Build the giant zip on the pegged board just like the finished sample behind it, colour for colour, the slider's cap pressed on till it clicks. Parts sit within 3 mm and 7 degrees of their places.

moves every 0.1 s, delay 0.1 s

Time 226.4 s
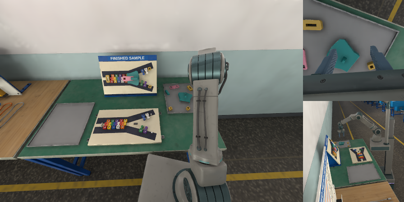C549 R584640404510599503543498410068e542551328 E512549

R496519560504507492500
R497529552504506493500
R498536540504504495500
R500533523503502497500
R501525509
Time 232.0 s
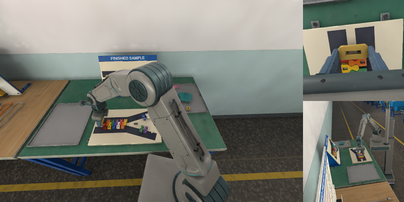C549 R418654341475597499496500600057e499546307 E512549

hold
R501500500
hold
hold
R500500499
R500501498
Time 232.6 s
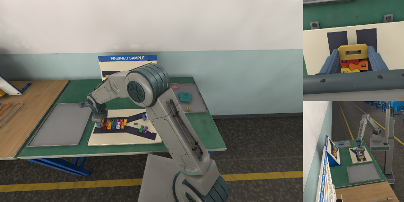C549 R418656341474597499496500600057e497548308 E512549

R499505498
R500509500
R500510500
R500508500
R500507500
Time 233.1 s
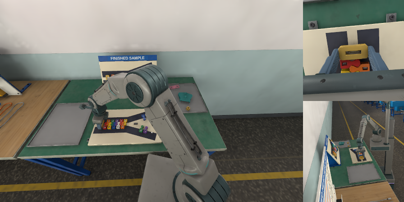C549 R417659340475597499496500600057e496549308 E512549

R500507500
hold
hold
R500500500
hold
R500500500500500501510
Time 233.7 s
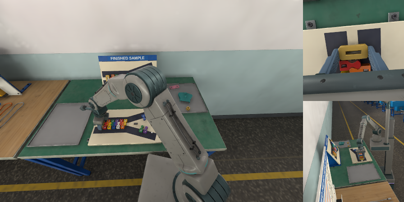C549 R417661340475597499496500600057e495551309 E512549

R500500500500500501506
R501498500
R501491500
R504482501
R521476505500503499500
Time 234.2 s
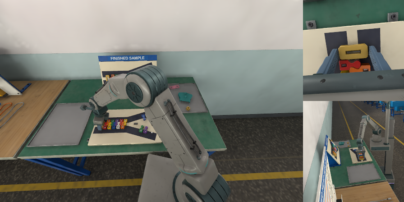C549 R418660340474596499496500600063e496550309 E512549

R542476510499507498500
R559481514498510498500
R565488515497511497500
R567493516497511497500
R568495516498511497500
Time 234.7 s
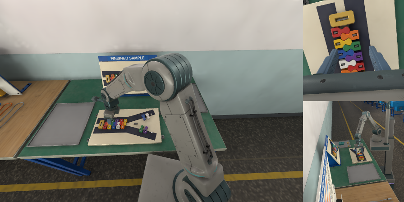C549 R439650345476597500508502600063e510539305 E512549

R568496516498512497500
R568496516498512497500
R568498516498511496500
R569498516498511496500
R568499516498511496500
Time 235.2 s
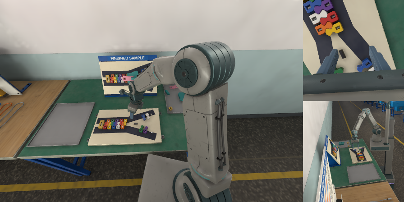C549 R474648354481598501528504596063e527532302 E512549

R567500516498512497500
R568501516498512496500
R568501516498511496500
R568501516499511496500e514500502
R568502517499511496500
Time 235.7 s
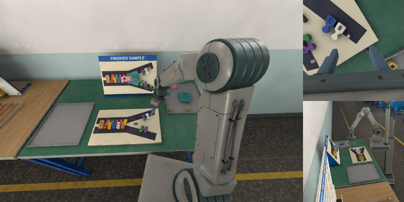C549 R509648362487599501548505588063e538530301 E512549

R568503516499511496500
R568504516499511496500
R568505516499512495500
R567507516499511495500
R564511516499511496500
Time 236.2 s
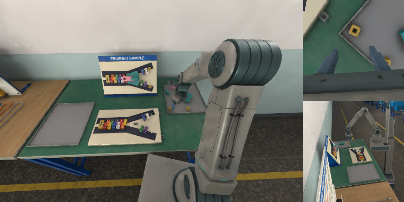C549 R544649371494600501564503576063e547532305 E512549

R559515514499510496500
R539518509500506497500
R517518504
R502512501
hold
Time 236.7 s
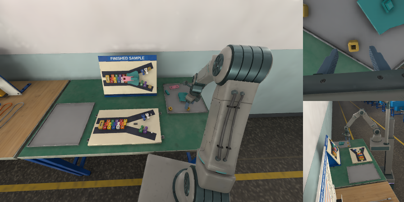C549 R567657377499600500574500567063e554538313 E512549

R500501500500501500500
R500500500
hold
hold
hold
R500500500500500500470
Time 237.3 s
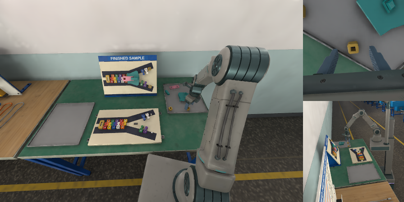C549 R567658377500600500575500567063e554539314 E512549

hold
hold
hold
R500503500500499500500
R500510499501498500500
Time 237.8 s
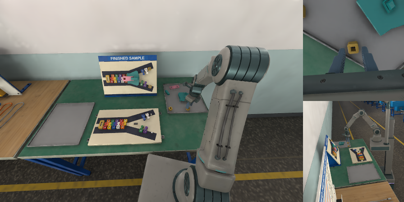C549 R567659377500600500575500567033e554539314 E512549

R500515499501497500500
R500515499
R500511500
hold
hold
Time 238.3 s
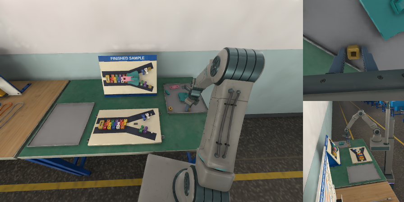C549 R567665376500600501572500569033e555541317 E512549

hold
R500500500500500499467
hold
R500500500500500500500
hold
R500495500
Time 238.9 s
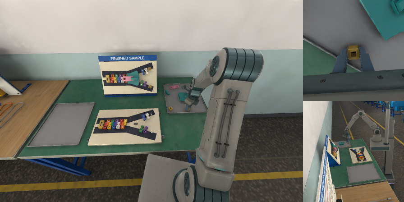C549 R567665376500600501573499569023e555541317 E512549

R500487500
R494476496500499500500
R485467488499497500500
R472466479500493500500
R460474471500490500500
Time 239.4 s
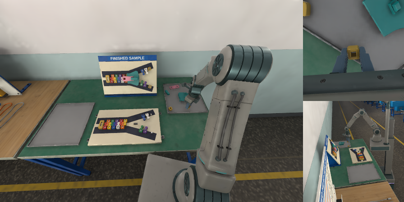C549 R565656375500600501571500570023e553536311 E512549

R452485465499489500500
R449491463499488500500
R449494463499488500500
R449496462499488500500
R449498462499488500500
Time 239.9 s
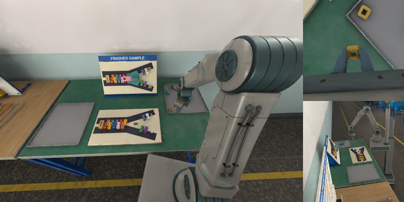C549 R541648358500600501556499583023e544527295 E512549

R449500463500488500500
R449502463500488501500
R449504463500488501500
R450507464499489500500
R453511465499489500500
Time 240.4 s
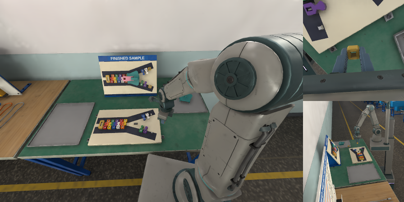C549 R515648338500600501537499593023e537523284 E512549

R463515473499491501500
R480518485
R493515495
R499508500500500500500
hold
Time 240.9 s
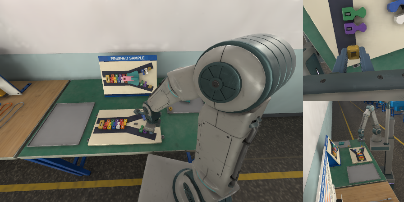C549 R500655327500600499526501596023e531524286 E512549

hold
R500504500
R500508499
R500510499
R500509500
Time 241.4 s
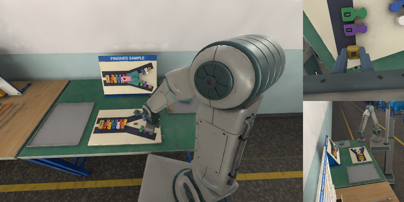C549 R500657327500600500526500596023e530525288 E512549

R500508500
R500507500
hold
hold
R500500500
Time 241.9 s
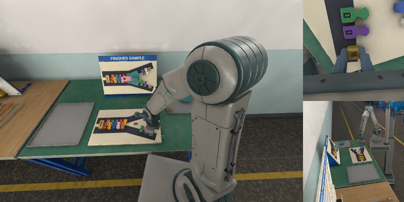C549 R500661327500600500526500597023e529527292 E512549

hold
R500500500500500500510
hold
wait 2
R500499500
R500491500
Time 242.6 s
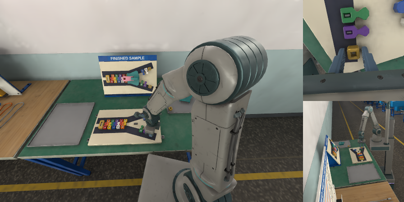C549 R500661327500600500526500596033e529527292 E512549

R502482503500499500500
R511474515500495500500
R521471529500489500500
R530477541500484500500
R535485548500481500500
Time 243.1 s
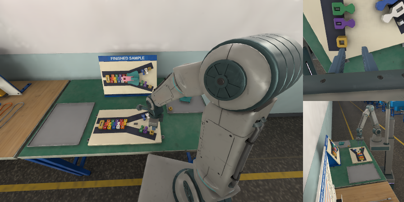C549 R505650335500600500516500599033e534524286 E512549

R537493552500480500500e511508522
R538498554500480500500e512511528
R537502553501480500500
R537506552501480500500
R535514549501481500500
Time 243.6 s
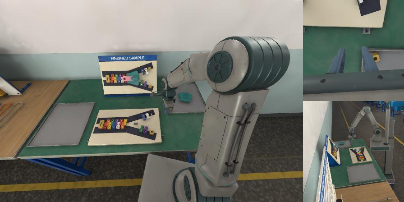C549 R524648361499600500481500598033e542528298 E512549

R531521543501484500500
R519523527501490499500
R507521511
R500512501501499500500
hold
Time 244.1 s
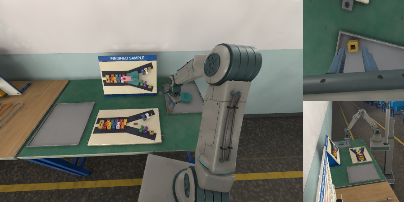C549 R534658376500600500462500593033e548537313 E512549

R500500499500500500500
hold
hold
R500507500
R500514500
